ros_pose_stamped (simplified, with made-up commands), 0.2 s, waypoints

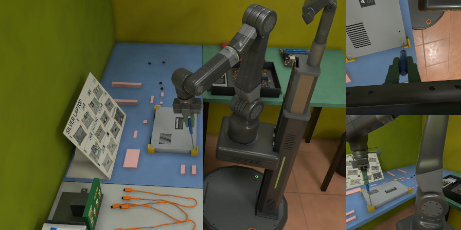R 284 230 171, -14 0 -99, -99 -6 14, 13. Base. Camera 95 1314 1151, 18 -74 -65, -97 -24 0
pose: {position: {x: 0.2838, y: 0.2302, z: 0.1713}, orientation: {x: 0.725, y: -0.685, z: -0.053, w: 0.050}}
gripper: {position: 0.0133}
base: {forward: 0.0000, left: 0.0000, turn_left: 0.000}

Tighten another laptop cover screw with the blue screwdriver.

pose: {position: {x: 0.2839, y: 0.2297, z: 0.1711}, orientation: {x: 0.547, y: -0.834, z: -0.042, w: 0.060}}
gripper: {position: 0.0045}
base: {forward: -0.0002, left: 0.0001, turn_left: 0.000}
